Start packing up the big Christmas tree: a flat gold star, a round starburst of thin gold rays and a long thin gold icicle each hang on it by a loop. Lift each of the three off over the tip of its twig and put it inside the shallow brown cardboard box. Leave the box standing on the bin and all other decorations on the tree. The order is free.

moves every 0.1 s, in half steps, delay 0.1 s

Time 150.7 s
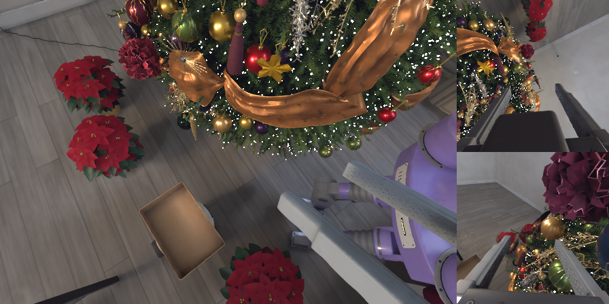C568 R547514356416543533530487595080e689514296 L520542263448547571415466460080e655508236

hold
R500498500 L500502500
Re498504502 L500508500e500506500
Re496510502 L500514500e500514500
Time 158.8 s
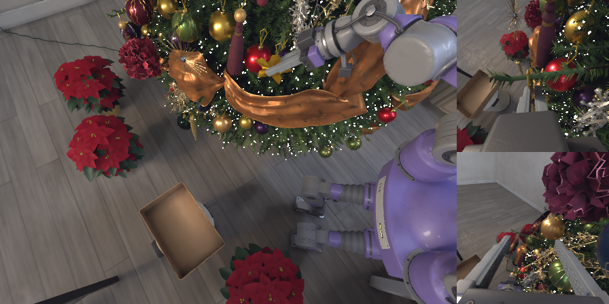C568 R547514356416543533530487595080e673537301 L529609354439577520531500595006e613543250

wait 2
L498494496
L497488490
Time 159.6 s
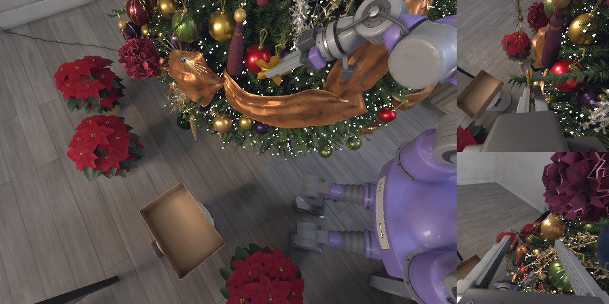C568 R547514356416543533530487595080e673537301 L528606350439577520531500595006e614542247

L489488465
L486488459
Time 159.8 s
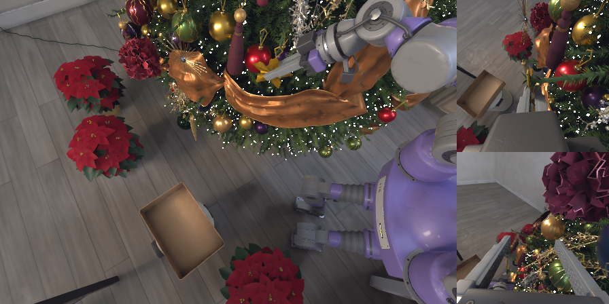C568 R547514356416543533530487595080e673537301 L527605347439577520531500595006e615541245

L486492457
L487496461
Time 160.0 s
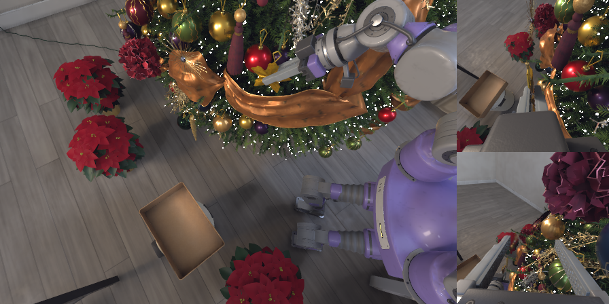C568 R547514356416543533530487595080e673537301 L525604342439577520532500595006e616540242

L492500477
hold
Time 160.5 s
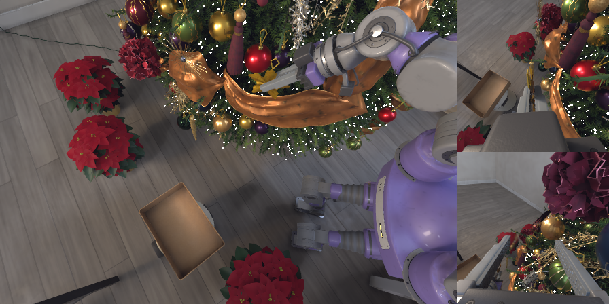C568 R547514356416543533530487595080e673537301 L524603338439577520531500595006e618539239

L487514485504496498500
L475528468508492495500
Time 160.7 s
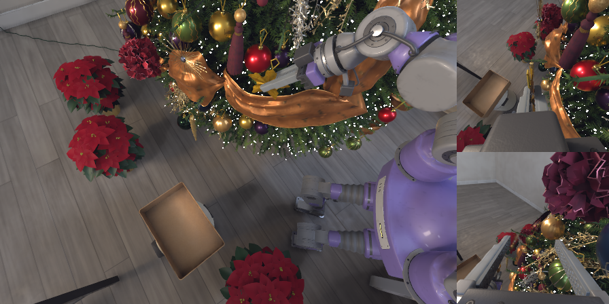C568 R547514356416543533530487595080e673537301 L523604338439577520531500595006e617539239

L462548456513488493500
L450564449517486491500
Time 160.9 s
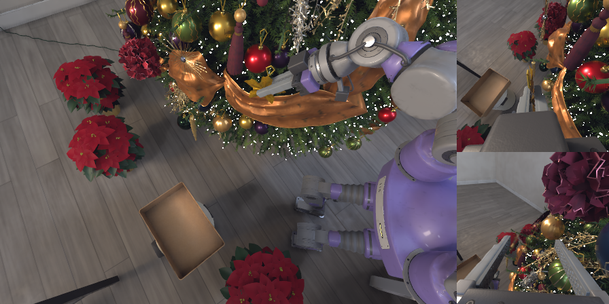C568 R547514356416543533530487595080e673537301 L521607334440577521528496596006e618539238

L446572449517484489500
L446576449517482489500
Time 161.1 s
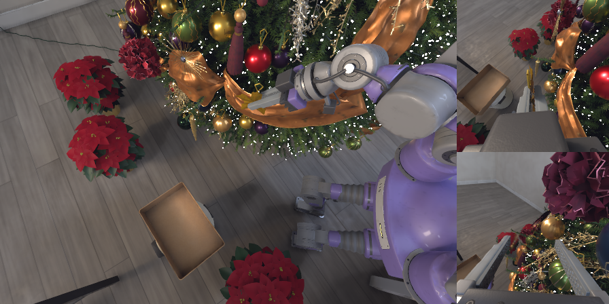C568 R547514356416543533530487595080e673537301 L515614329441578522523490597006e617539238

L446578451517482489500
L446578453519484490500
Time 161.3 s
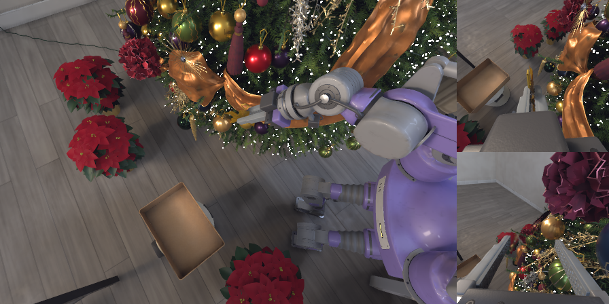C568 R547514356416543533530487595080e673537301 L509622323443578524516482597006e614540239

L446580453519484490500
L446580453517484489500
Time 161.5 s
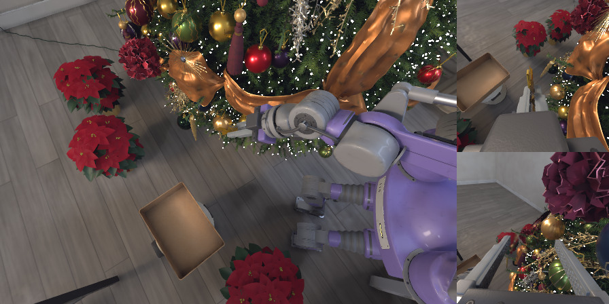C568 R547514356416543533530487595080e673537301 L503631318444579526509475596006e611541240

L448580455517484491500
L448582455517482491500
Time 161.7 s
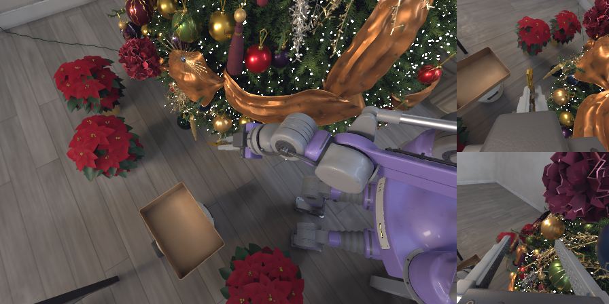C568 R547514356416543533530487595080e673537301 L497640313445579528501468595006e606544242

L448582457517482489500
L448582457517484489500
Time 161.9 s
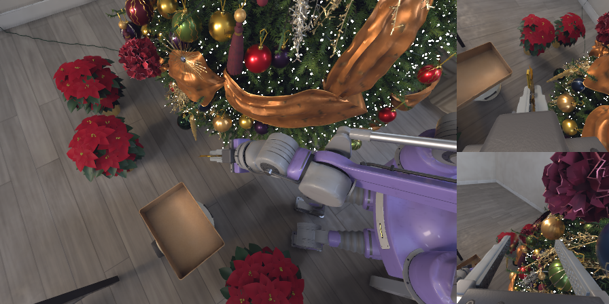C568 R547514356416543533530487595080e673537301 L491649308446579530494461592006e600547244

L450584457517484489500
L450584457517484489500
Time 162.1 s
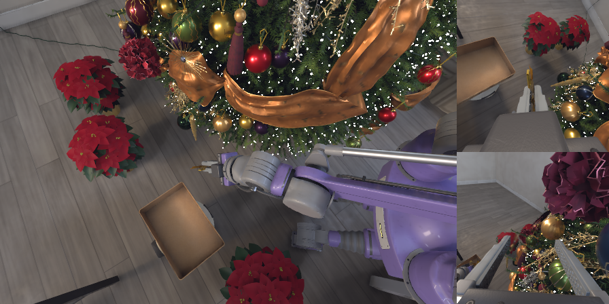C568 R547514356416543533530487595080e673537301 L485659303447579532487456589006e593551245

L451586460517482489500
L451586462517482489500
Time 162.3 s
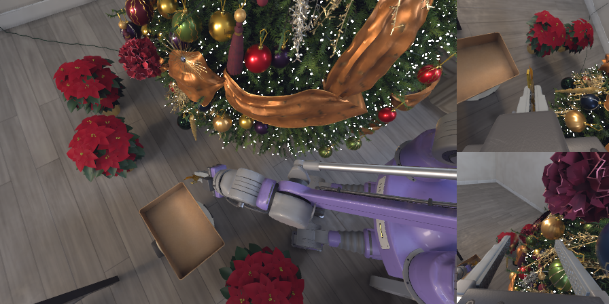C568 R547514356416543533530487595080e673537301 L480668298448579534479450584006e585557246

L453586462519484490500
L453588462519484490500
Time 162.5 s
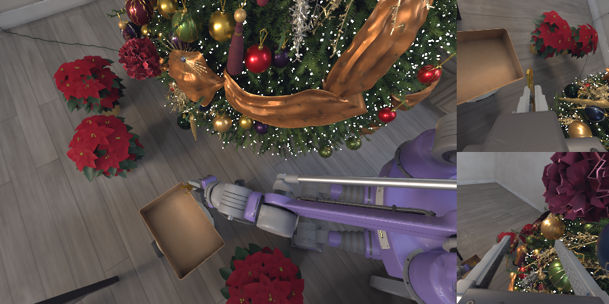C568 R547514356416543533530487595080e673537301 L474678294449578535471446579006e578564246

L455590464517484489500
L457590466517484489500
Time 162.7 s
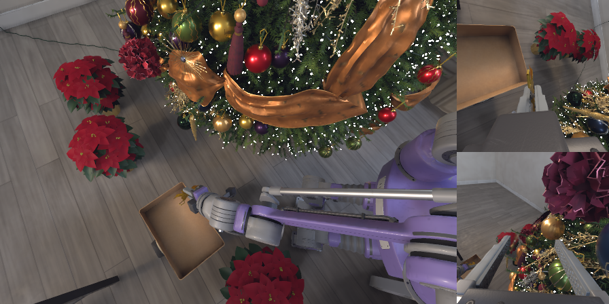C568 R547514356416543533530487595080e673537301 L469688290450577538465441573006e571572245

L461592468517482489500
L464594471517482491500
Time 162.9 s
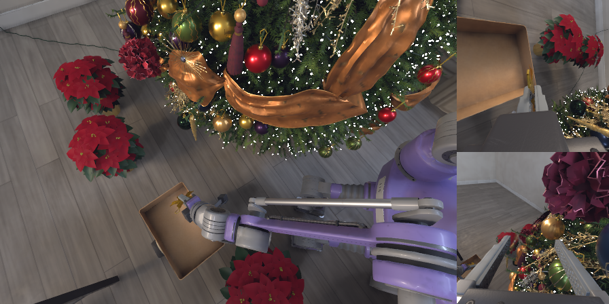C568 R547514356416543533530487595080e673537301 L464698286450577540458438566006e565582244

L472590479517484491500
L479582484515488491500
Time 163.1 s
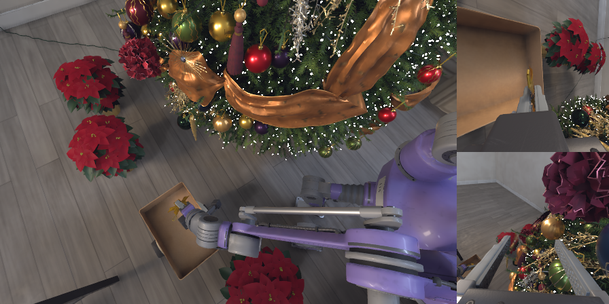C568 R547514356416543533530487595080e673537301 L460709283450576542451435559006e561592243

L491566491508492495500
L496548496504494498500
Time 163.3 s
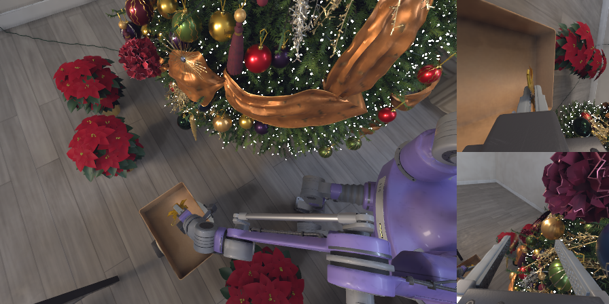C568 R547514356416543533530487595080e673537301 L457718281451575544446434552006e557601242

L498536500
L500528500
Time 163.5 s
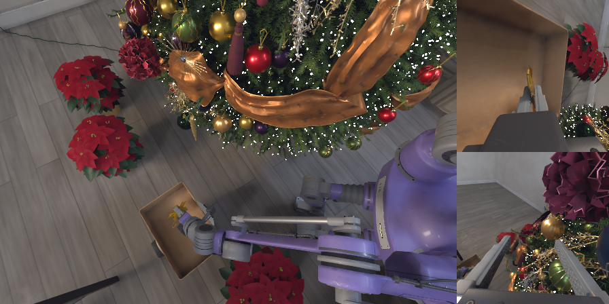C568 R547514356416543533530487595080e673537301 L457724280450574545445433550006e556607242

L500516500
hold
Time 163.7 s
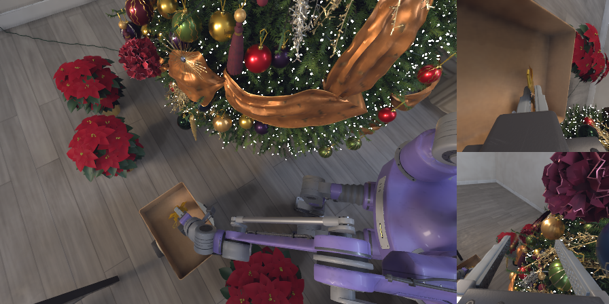C568 R547514356416543533530487595080e673537301 L457727280450574544444433549006e556610242

hold
L502500500500500498526
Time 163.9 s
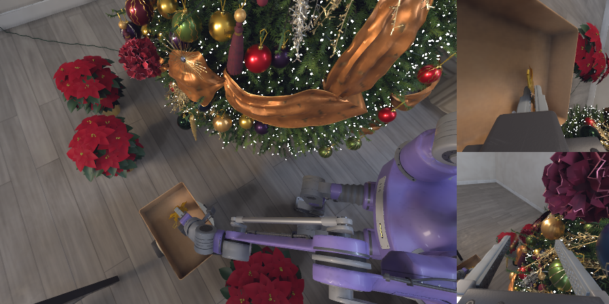C568 R547514356416543533530487595080e673537301 L457728280450574544444433549006e556610242

hold
hold
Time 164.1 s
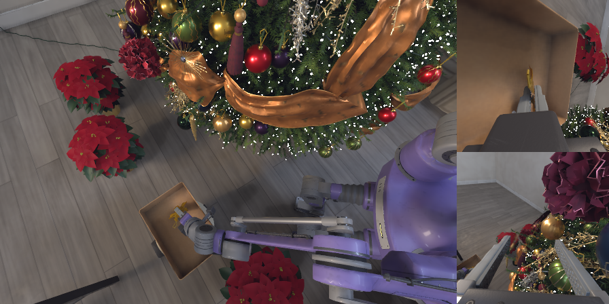C568 R547514356416543533530487595080e673537301 L457728280450575544444433549006e556610242

hold
hold
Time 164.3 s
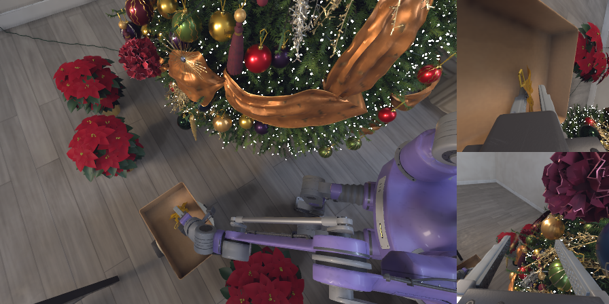C568 R547514356416543533530487595080e673537301 L457728280451575544444434549027e556610242

hold
hold
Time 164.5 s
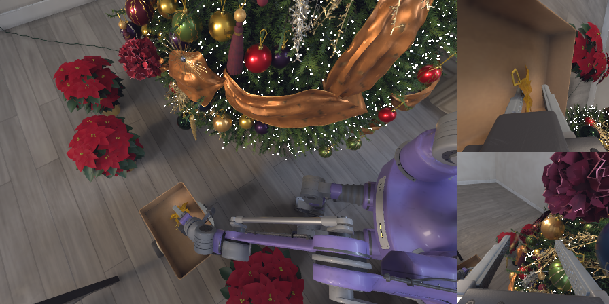C568 R547514356416543533530487595080e673537301 L457728280451575544444434549032e556610242

hold
hold
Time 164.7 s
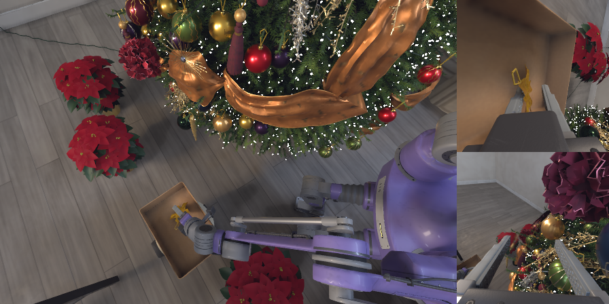C568 R547514356416543533530487595080e673537301 L457728280451575544444434549032e556610242

hold
hold
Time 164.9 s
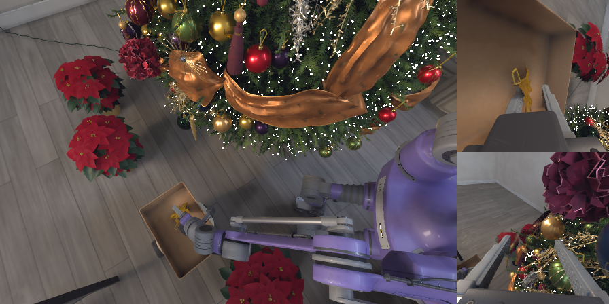C568 R547514356416543533530487595080e673537301 L457728280451575544444434549032e556610242

hold
hold
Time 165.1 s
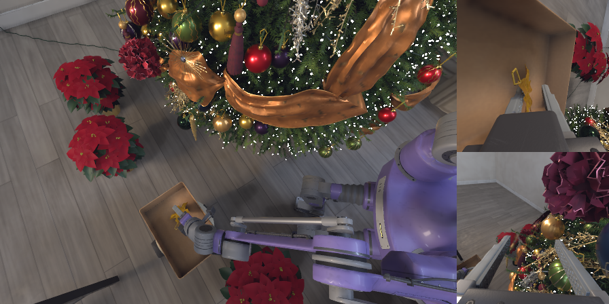C568 R547514356416543533530487595080e673537301 L457728280451575544444433549032e556610242

L513500487
L528502474
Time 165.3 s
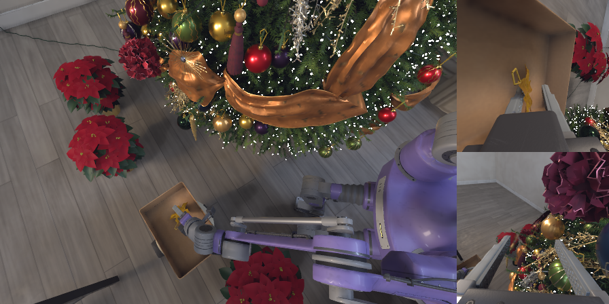C568 R547514356416543533530487595080e673537301 L457728280451575544444433549032e556610242

L535502467
L537496467
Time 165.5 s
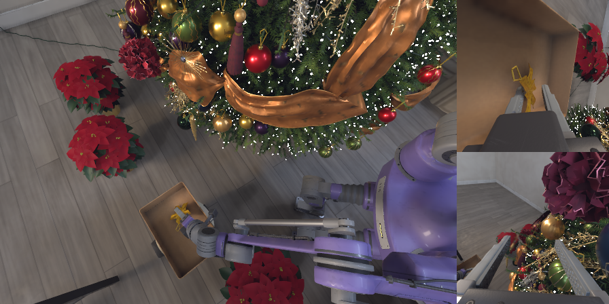C568 R547514356416543533530487595080e673537301 L460728278450575544444433549032e556608240

L535472469
L528442474498502502500
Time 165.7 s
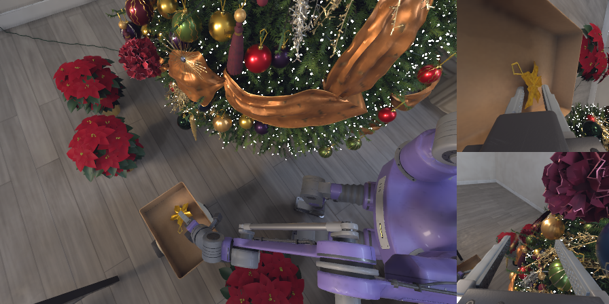C568 R547514356416543533530487595080e673537301 L464727274450575545444433549032e556606239

L519420488493508505500
L510408503487514509500
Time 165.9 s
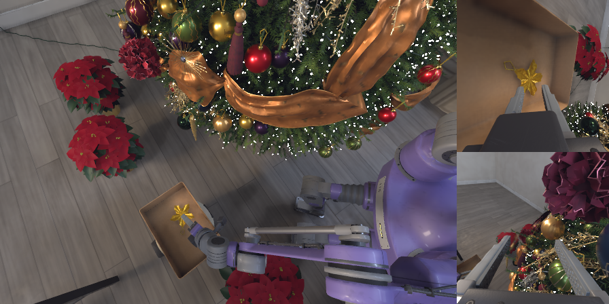C568 R547514356416543533530487595080e673537301 L467721271450574544445433550032e558598238

L505402516483520515500
L506400527482522517500
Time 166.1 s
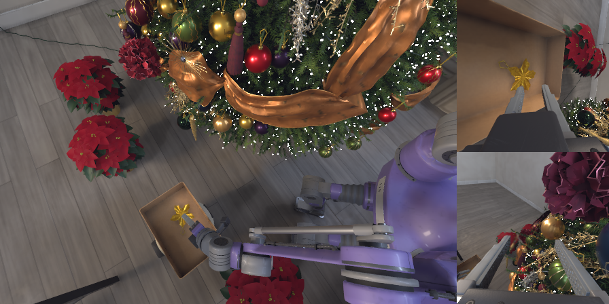C568 R547514356416543533530487595080e673537301 L469711271450575543450434556032e561589238

L505400533482522517500
L505402537482522519500
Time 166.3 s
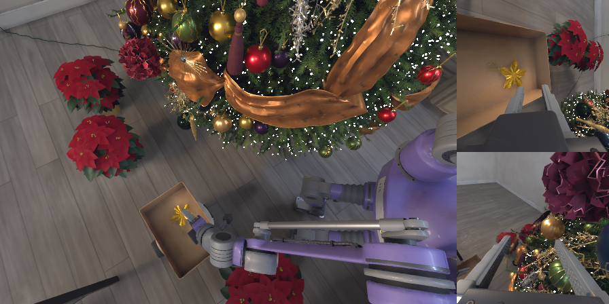C568 R547514356416543533530487595080e673537301 L469700274449575542459435564032e565580239

L506404541482524519500
L508404545482524519500
